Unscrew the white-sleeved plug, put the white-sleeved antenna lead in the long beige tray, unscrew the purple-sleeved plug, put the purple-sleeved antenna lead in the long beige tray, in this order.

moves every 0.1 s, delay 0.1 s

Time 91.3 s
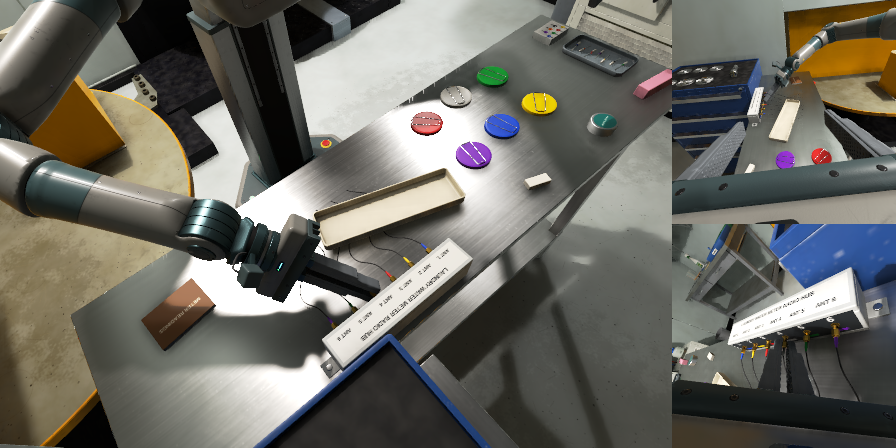C557 R502643310580557481441567455008e368580344 L573577403428539442436495577128e588605499

R498501500472500534500
R498501499467500540500e555488485
R497500497461500547500
R497500496457501552500
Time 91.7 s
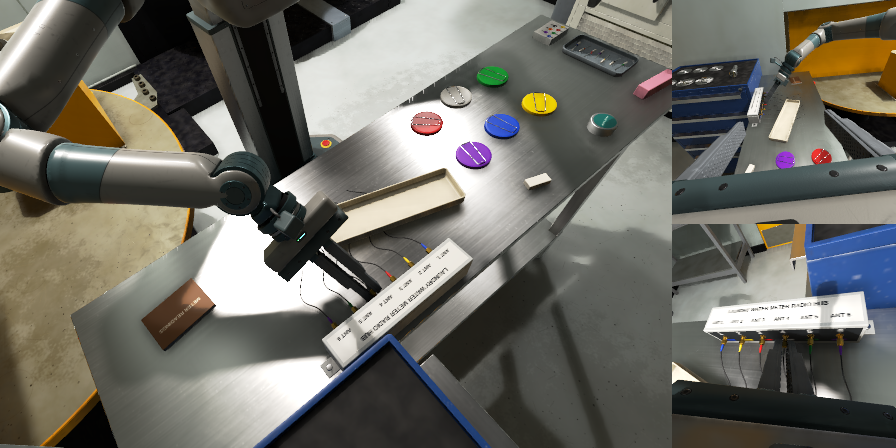C557 R501643309554575461424524440007e381578340 L572577403428539442436496577128e588605499

R496498496455501555500e609485491
R495496498455501556500e619489500
R495495499458501552500e613493508
R495495501464501545500e600493514
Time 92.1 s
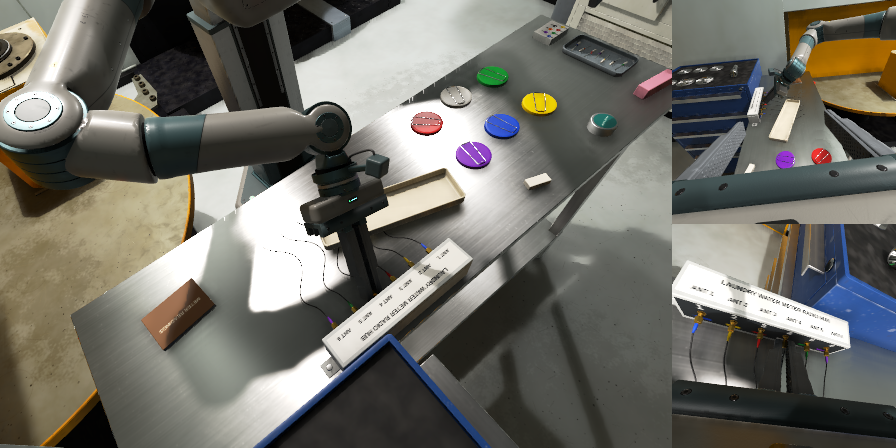C557 R500643308516571431427461443007e404574337 L573577403428538442436495577128e588605499

R496495502473501533500e578490515
R497495503484500521500e549490511
R498496502e527494507
Re511497503
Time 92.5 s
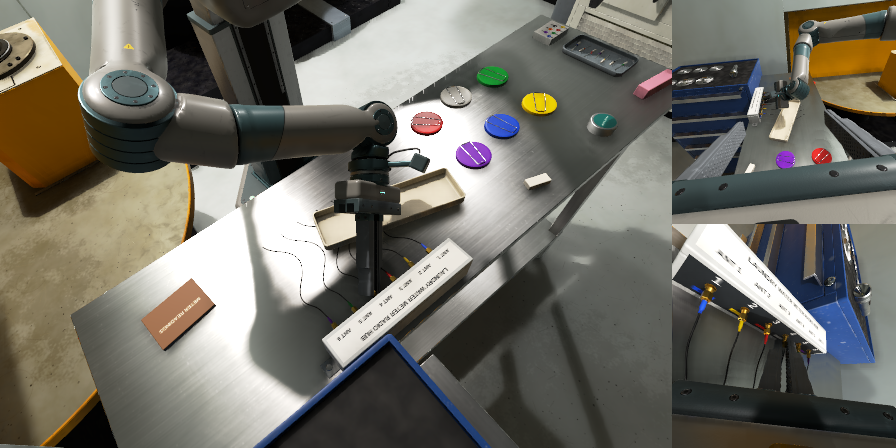C557 R499642309494551414447425459007e430572340 L573577403428538442436495577128e588605499

hold
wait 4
R498500500
hold
hold
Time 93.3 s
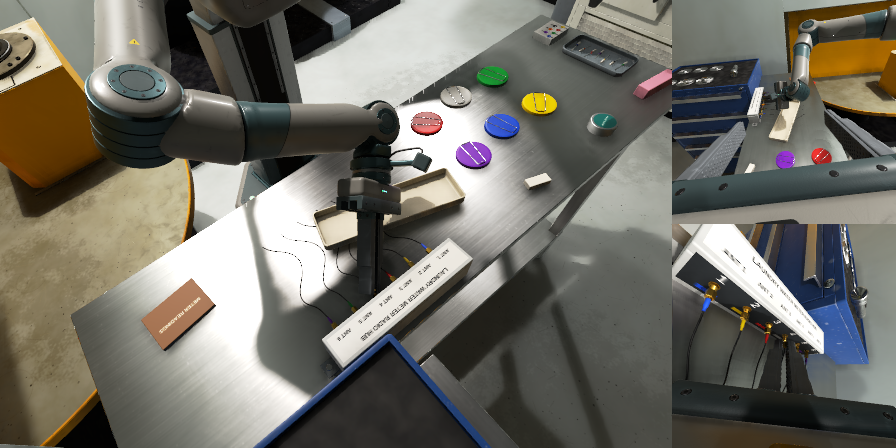C557 R499642309493550413450423460007e432571341 L573577403428538442436495577128e588605499

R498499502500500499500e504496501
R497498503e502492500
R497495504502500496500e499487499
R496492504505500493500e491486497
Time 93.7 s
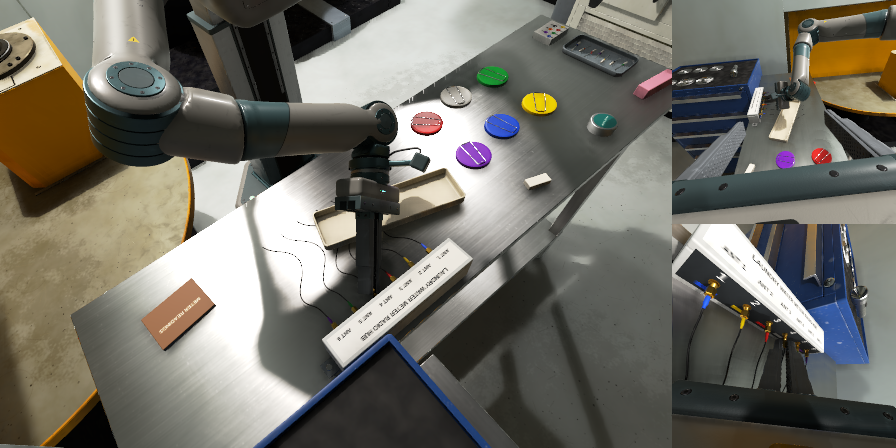C557 R499642309494550414449424460007e432569340 L573577403428538442436495577128e588606499

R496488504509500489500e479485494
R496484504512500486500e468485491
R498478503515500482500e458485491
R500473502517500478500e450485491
